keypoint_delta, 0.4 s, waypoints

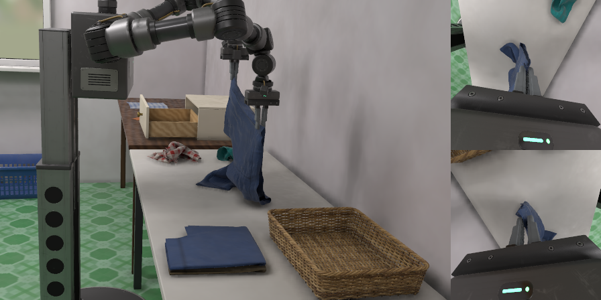R 141 344 1738, 2 100 0, -98 2 -21, 9. L 48 229 2158, 2 100 0, 97 -2 26, 3. Base. Camera 666, 1 24 97, 100 -6 0

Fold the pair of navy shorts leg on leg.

R506476501513496502522500504 L506477503521498504512502501 B500500500
